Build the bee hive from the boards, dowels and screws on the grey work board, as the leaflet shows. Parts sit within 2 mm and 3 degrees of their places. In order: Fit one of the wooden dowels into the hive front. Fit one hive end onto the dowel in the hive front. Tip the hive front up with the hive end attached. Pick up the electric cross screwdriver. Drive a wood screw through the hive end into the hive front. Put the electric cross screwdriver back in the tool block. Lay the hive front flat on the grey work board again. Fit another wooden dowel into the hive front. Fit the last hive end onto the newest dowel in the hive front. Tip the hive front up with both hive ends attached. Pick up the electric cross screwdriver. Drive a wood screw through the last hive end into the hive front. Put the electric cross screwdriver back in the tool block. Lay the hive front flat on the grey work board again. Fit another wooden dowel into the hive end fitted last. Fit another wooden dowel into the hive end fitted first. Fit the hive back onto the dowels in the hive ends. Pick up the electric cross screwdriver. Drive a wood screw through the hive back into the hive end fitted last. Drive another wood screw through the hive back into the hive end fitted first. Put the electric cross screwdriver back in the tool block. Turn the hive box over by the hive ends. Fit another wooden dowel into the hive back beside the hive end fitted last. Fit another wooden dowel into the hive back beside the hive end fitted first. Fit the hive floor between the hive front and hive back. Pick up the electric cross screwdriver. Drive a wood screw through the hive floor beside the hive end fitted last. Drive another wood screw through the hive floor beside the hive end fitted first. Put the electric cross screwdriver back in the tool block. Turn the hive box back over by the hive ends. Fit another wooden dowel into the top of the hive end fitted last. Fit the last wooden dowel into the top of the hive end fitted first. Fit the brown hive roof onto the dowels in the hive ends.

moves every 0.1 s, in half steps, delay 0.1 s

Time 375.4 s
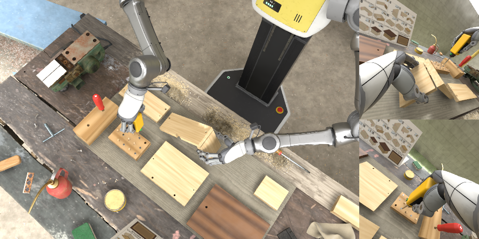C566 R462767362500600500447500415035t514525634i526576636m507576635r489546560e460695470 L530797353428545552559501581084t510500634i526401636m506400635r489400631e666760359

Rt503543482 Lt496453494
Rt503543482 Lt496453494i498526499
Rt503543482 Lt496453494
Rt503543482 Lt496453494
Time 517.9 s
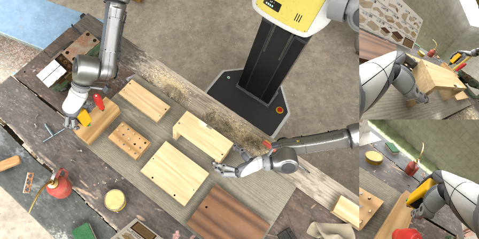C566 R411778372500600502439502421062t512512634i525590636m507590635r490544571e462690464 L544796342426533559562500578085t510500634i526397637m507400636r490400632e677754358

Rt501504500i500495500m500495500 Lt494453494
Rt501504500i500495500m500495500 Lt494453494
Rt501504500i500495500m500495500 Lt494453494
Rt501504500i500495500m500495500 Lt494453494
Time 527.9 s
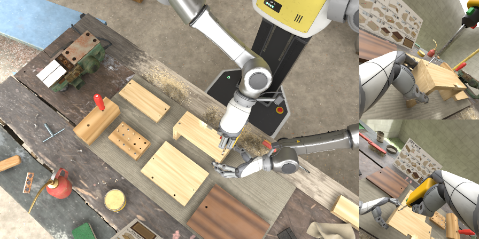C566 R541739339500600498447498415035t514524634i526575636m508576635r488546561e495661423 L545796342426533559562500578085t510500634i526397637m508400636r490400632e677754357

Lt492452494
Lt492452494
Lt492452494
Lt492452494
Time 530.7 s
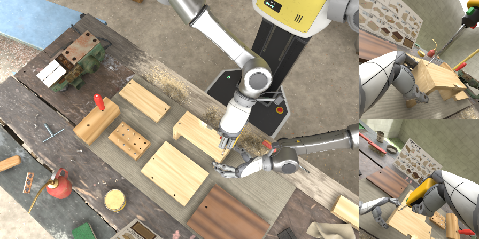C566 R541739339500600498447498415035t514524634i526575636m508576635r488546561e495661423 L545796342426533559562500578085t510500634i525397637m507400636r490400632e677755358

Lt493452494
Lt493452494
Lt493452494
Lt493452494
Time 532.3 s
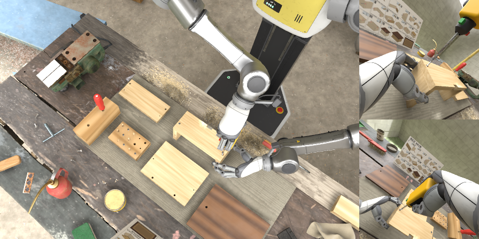C566 R541745339500600498447498415035t514524634i526575636m508576635r488546561e495665422 L545796342426533559562500578085t510500634i525397637m507400636r490400632e677755357

Lt492451494
Lt492451494
Lt492452494
Lt492452494
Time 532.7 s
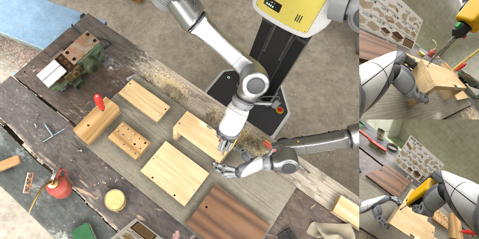C566 R541746339500600498447498415035t514524634i526575636m508576635r488546561e495666422 L545796342426533559562500578085t510500634i525397637m507400636r490400632e677755357

Lt492451494
R500500502t510544481i497476492m497477490 Lt492451494
R500506502 Lt492451494
R501512504 Lt492451494
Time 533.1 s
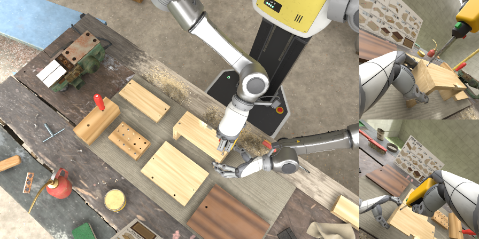C566 R541746339500600498447498415035t514524634i526576636m506576635r488546561e495666422 L545796342426533559562500578085t510500634i525397637m507400636r490400632e677754357

R499516504m500478492 Lt492452494
R499520504 Lt492452494
R499524504 Lt492452494
R499526504t505544482m500478491 Lt492452494
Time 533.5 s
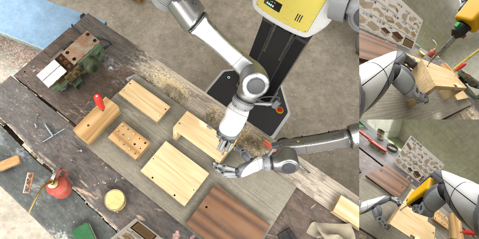C566 R542747339500600497447497415035t514524633i526575636m506576635r488546560e495667422 L545796342426533559562500578085t510500634i525397637m507400636r490400631e677754357

R499526504t505544482 Lt492452494
R499526504t505544482 Lt492452494
Rt505544482 Lt492452494
Rt505544482 Lt492452494
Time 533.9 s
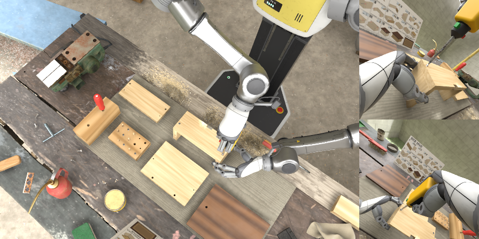C566 R542747338500600497447498415035t514524633i526575635m508576635r488546560e495667421 L545796342426533559563500578085t510500634i525397637m507400636r490400631e676754357

Rt505544482 Lt492452494
R497524504500502500500t505544482 Lt492452494
Rt505544482 Lt492452494
Rt505544482 Lt491452494
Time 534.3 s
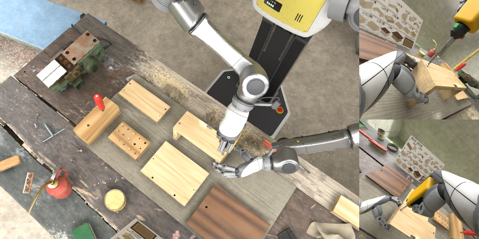C566 R541747338500600497447498415035t514524633i526575635m508576635r488546560e495668421 L545796342426533559563500578085t510500634i525397637m507400636r490400631e676754357

R499522506t505544482 Lt491451494
R499524506t505544482 Lt491451494
Rt505544482 Lt491451494
R499526506t505544482 Lt491452494
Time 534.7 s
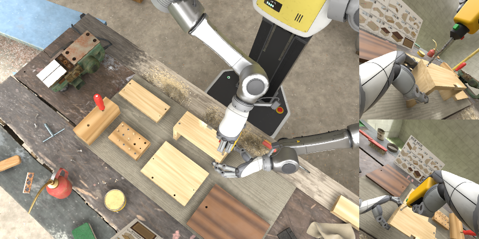C566 R542748338500600497447498415035t514524633i526575635m508576635r488546560e495668421 L545796342426533559563500578085t510500634i525397637m507400636r490400631e676754357

Rt505544482 Lt491451494r501509501
R499526506t505544482 Lt491451494
R499526506t505544482 Lt491451494
R497526506t505544482 Lt491452494r500508500
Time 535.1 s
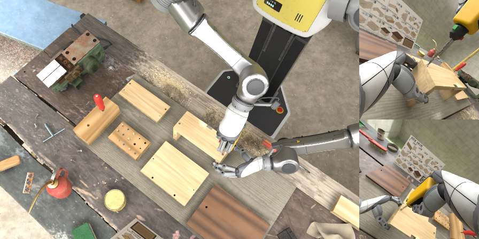C566 R542748339500600497447497415035t514524633i526575635m508576635r488546560e495668421 L545796342426533559563500578085t510500634i525397637m507400636r490400632e676754357

R497528506t505544482 Lt491452494
Rt505544482 Lt491452494
Rt505544482 Lt491451494
Rt505544482 Lt491451493
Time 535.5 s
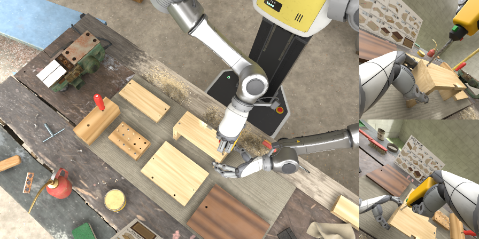C566 R542748339500600497447497415035t514524633i526575635m508576635r488546560e494668421 L545796342427533559563500578085t510500634i525397637m507400636r490400632e676754357

Rt505544482 Lt491451493
Rt505544482 Lt491451493
Rt505544482 Lt491452494
R499526506t505544482 Lt491452494
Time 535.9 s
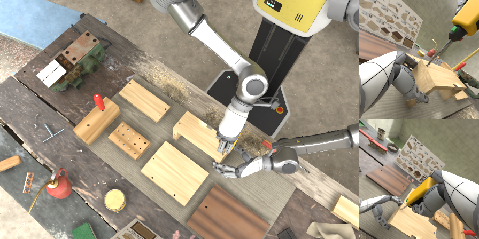C566 R542749339500600497447497415035t514524633i526575635m508576635r488546560e494669421 L545796342427533559563500578085t510500634i525397637m507400636r490400632e676754357

R499526506t505544482 Lt491452493
R499526506t505544482 Lt491452493
R499528506t505544482 Lt491452493
Rt505544482 Lt491452493
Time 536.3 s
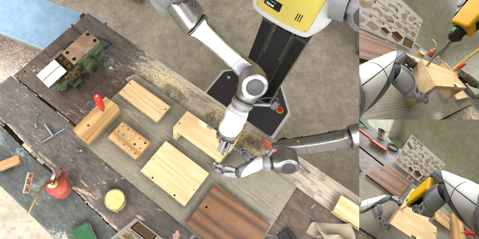C566 R542749339500600497447497415035t514524633i526575635m508576635r488546560e494669421 L545796342427533559563500578085t510500634i525397637m507400636r490400632e676754357

R497528506t505544482 Lt491452494
R497528506t505544482 Lt491452494
R497528506t505544482 Lt491452494
Rt505544482 Lt491452493
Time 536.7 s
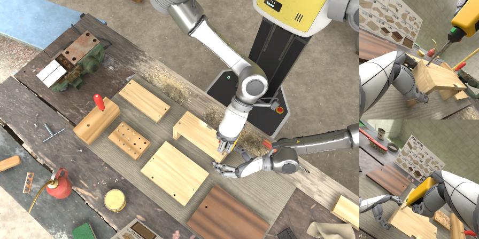C566 R542749339500600497447497415035t514524633i527575635m508576635r488546560e494669421 L545796342427533559563500578085t510500634i525397637m507400636r490400632e676754357

R499528506t505544482 Lt491452493
Rt505544482 Lt490452493
Rt505544482 Lt490452493
R497526506t505544482 Lt490452493
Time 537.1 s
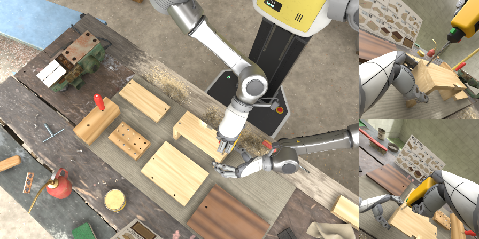C566 R542750339500600497447497415035t514524633i527575635m508576635r488546560e494670421 L545796342427533559563500578085t510500634i525397637m507400636r490400632e676754357

Rt505544482 Lt490452493
R497526506t505544482 Lt490452493
R497528506t505544482 Lt490452493i500515502
Rt505544482 Lt490452493
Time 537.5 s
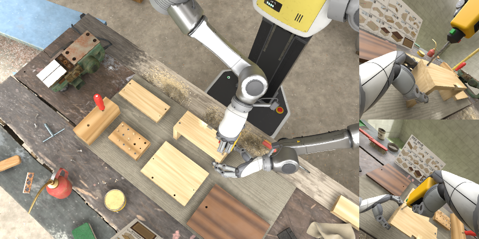C566 R542750339500600497447497415035t514524633i527575635m508576635r488546560e494670421 L545796342427533559563500578085t510500634i525397637m507400636r490400632e676754357

R497528506t505544482 Lt490452493
R497530506t505544482 Lt490452493
Rt505544482 Lt490452493
R497528506t505544482 Lt490452493
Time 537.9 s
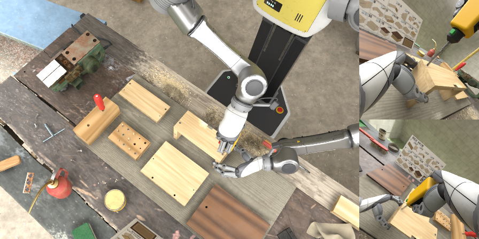C566 R542750339500600497448497415035t514524633i527575635m509576635r488546560e494670421 L545796342427533560563500578085t510499634i526396637m507400636r490399632e676754357

Rt505544482 Lt490452493
Rt505544482 Lt490452493
Rt505544482 Lt490452493
Rt505544482 Lt490452493
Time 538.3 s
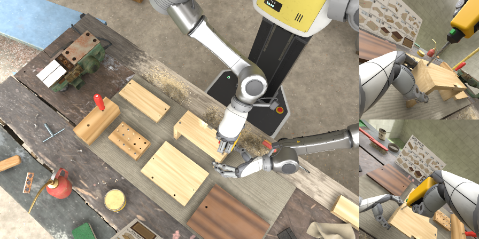C566 R542750339500600497448497415035t514524633i527575635m509576635r488546560e494670421 L545796342427533560563500578085t510499634i526396637m507400636r490399632e676754357

Rt505544482 Lt490452493
Rt505544482 Lt490452493
Rt505544482 Lt490452493
R497526506t505544482 Lt490452493
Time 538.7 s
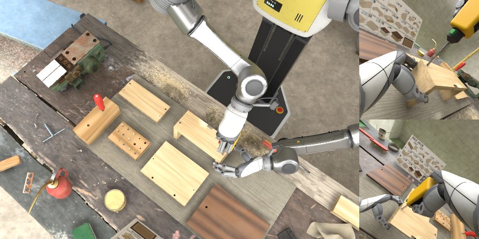C566 R542750339500600497448497415035t514524633i527575635m509576635r488546560e494670421 L545796342427533560563500578085t510499634i526396637m507400636r490399632e676754357

R497510506t505544482 Lt490452493
R497494506t505544482 Lt490452493
R499478504t505544482 Lt490452493m500518498
R501466504t505544482 Lt490451493
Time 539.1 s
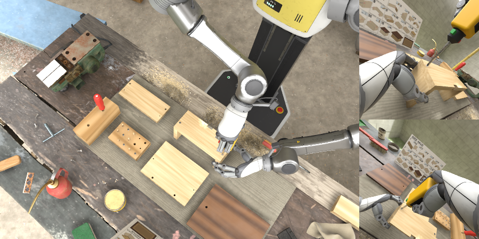C566 R541750339500600498447498415035t514524633i526575635m508576635r488546561e494669422 L545796342427533560563500577085t510500634i526397637m507400636r490399632e677754357

R501466506t505544482 Lt490451493
R503478506t505544482 Lt490452493
R501488504t505544482 Lt490452493
Rt505544482 Lt490451493
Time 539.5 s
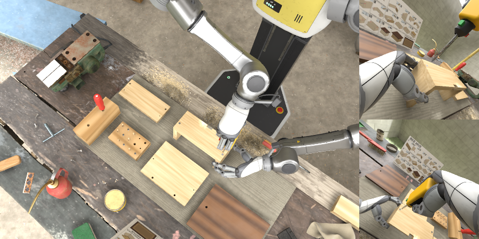C566 R541744339500600498446498416035t514524633i526575636m508576635r488546561e494666423 L545796342427533559563500578085t510500634i526397637m508400636r490399632e677754357

Rt505544482 Lt490451493
Rt505544482 Lt490451493
Rt505544482 Lt490451493
Rt505544482 Lt490451493
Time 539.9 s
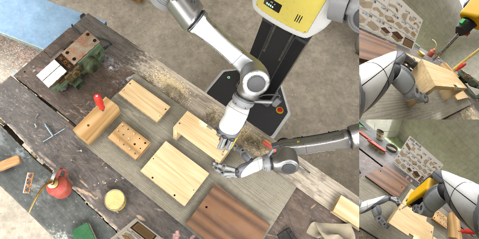C566 R541744339500600498446498416035t514524633i526575636m508576635r488546561e494666423 L545796342427533559563500578085t510500634i526397637m508400636r490399632e677754357

Rt505544482 Lt490451493
Rt504544482 Lt490451493
R499496504t504544482 Lt495462498i500512502m500515499r500507501
R479486509t504544482e489492511 Lt496485501i500505501m500506500r500503500
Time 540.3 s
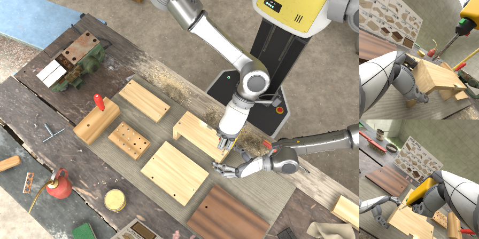C566 R541744339500600498446498416035t514524633i526575636m508576635r488546561e494666423 L545796342427533559563500578085t510500634i526397637m508400636r490399632e677754357

R454476516t504544482e473484528 Lt500501500i500500501m500499500r500499500
R426486524t504544482e457492542 Li500499500
R407500526500502500500t504544482e446506551 Lm500499500
R401508527t504544482e446512553 Lt500499500i500501500m500499500r500498500
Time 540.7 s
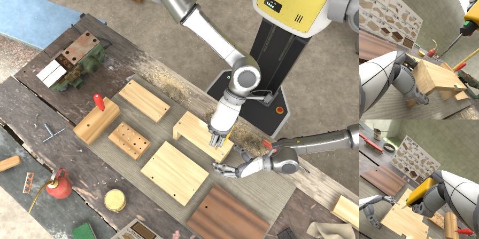C566 R532742342499600497446498416035t514524633i526575636m508576635r488546561e488663429 L545796341426533559563500578091t510503634i526394637m508399636r490399632e677754357

R401508527500502498500t504544482e451508555 Lt500501500m500497500r500497500
R403508529t504544482e455506556 Lt499505500i500499500m500492500r500491500
R403508529500502500500t504544482e459512554 L503498504t499506500i499496499m499491500r499491500
R403506529498504502500t504544482e463512553 L515490494t499505499i499493498m499493499
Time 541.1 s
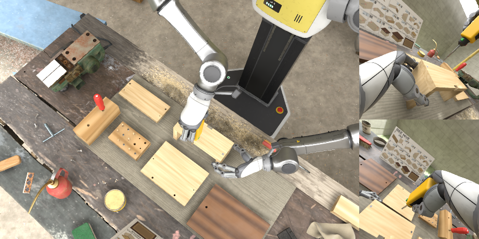C566 R508745348500600498445498416035t514524633i526575636m508576635r488546561e475666444 L545796341426533559562500578098t509508633i526395637m508393636r490392632e677755358

R401508529t504544482e467508553 L530484480t500501500i499493498m499497499
R401508529500502500500t504544482 L539480471498500498500i500497499
R403506527t504544482 L540478468497500496500
R401508527500502500500t503544482 L538476469491502489500
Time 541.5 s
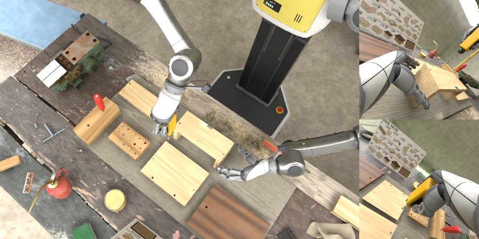C566 R489747353500600498444498417035t514524633i526575636m508576635r488546561e469667454 L550793337426534558562500578104t509510633i525388635m507388635r489388632e681750355

R401508529t503544482e481508541 L533472472481504480500
R401508529498502500500t503544482e483506541 L529472474477506477500
R403506529498504500500t503544482e486508532 L525474477475506475500
R403506529t503544482e489508526 L523474479475506475500
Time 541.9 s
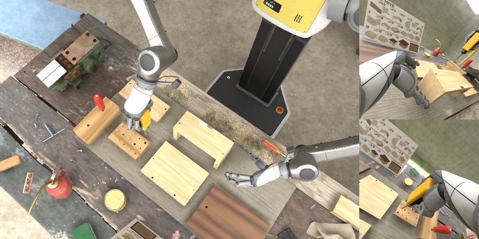C566 R464749359500600497443498418035t514524633i526575636m508576635r488546561e463669466 L558788330434552554565502576104t509510633i525388635m507388635r489388632e686731346

R403508527t503544482 L523474479477506475500
R403508527500502500500t503544482 L525476479477504475500
R403506529t503544482 L523474479477504475500
R403506529498502500500t503544482e497508504 L523474479477506475500
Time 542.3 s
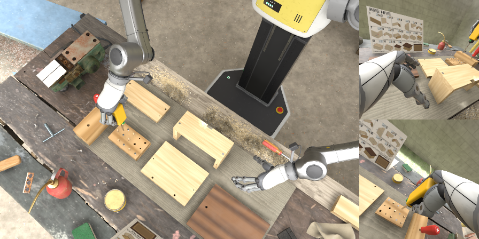C566 R445752363501600498442499419035t514524633i526575636m508576635r488546561e462670470 L563785325446570546567503574104t509510633i525388635m507388635r489388632e686718341

R403506529498504502500t503544482 L523476479474506473500
R405506527t503544482 L523476479474506473500
R407508526t503544482 L524476481477506475500
R422516522500502500500t503544482 L524476481477506475500
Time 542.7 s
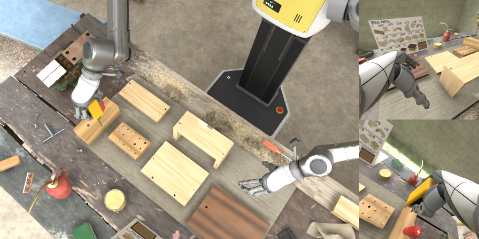C566 R424754369500600498440498420035t514524633i526575636m508576635r488546561e461672472 L569781319462587533570503571104t509510633i525388635m507388635r489388632e683699336

R444526517t503544482 L524478481477504475500e462422487
R469522510t502544482 L522478481477504475500e460428489
R493514505t502544482 L521478479476506473500e465440493
R504506501t502544482 L524480481476506473500e471450496
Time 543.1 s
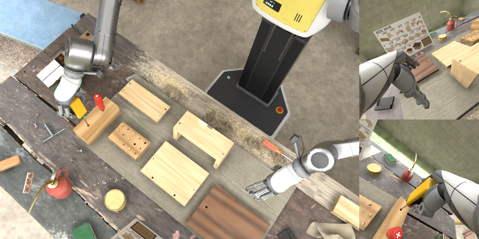C566 R410760373501600498440499420035t514524633i526575636m508576635r488546561e461678470 L575776313482597516573502568104t509510633i525388635m507388635r489388632e677680334

Rt502544482 L524478481477504475500e469454496
Rt502544482 L517484488481504480500
Rt502544482 L509490495488504487500
Rt502544482 L504496499
